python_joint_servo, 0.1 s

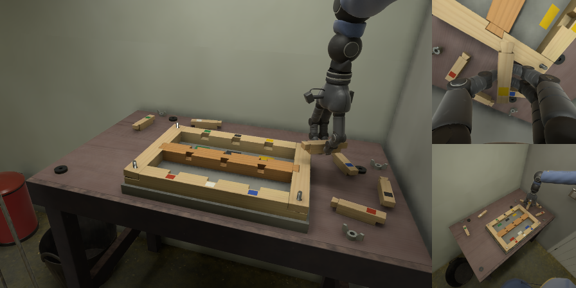R joints 86 72 -108 90 -69 -2 85, 666 -672 130, 0 0 -100, 92 40 0, 20, tips 0 -21 175, 15 22 178, -15 21 178. Torso joints 912. Base. Camera -142 -558 499, 87 22 -45, 26 -97 3
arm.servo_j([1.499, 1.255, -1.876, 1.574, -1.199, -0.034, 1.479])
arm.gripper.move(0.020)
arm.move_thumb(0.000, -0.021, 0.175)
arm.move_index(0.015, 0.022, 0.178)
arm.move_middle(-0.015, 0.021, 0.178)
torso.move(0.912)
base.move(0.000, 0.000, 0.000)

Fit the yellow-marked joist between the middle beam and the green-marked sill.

arm.servo_j([1.500, 1.237, -1.878, 1.605, -1.202, -0.046, 1.360])
arm.gripper.move(0.005)
arm.move_thumb(0.000, 0.006, 0.163)
arm.move_index(0.015, 0.000, 0.169)
arm.move_middle(-0.015, -0.002, 0.169)
